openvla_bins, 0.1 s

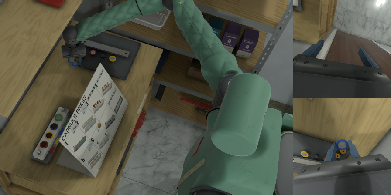R -362 -177 1918, -9 53 84, -96 17 -21, 36. L -622 331 1419, -9 54 84, -27 80 -54, 110. Base. Camera 1635, 10 -54 -84

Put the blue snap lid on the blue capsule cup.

125 142 117 128 128 127 79 128 128 128 128 128 128 255 128 128 128
